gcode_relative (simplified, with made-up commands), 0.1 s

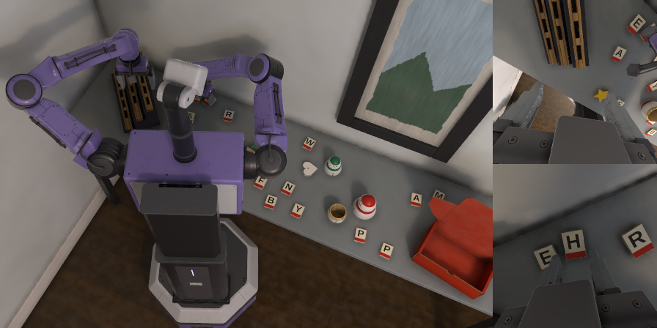R 520 -9 47, 19 -14 -97, -58 -82 0, 43. L 405 208 272, 0 0 -100, 0 -100 0, 94. Base. Camera -619 -165 1595, 48 -1 -88, 2 -100 2

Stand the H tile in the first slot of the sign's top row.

T1 G91 G1 X0.4 Y0.1 Z0.2 A-0.1 B-0.2 C-0.2 S43.0
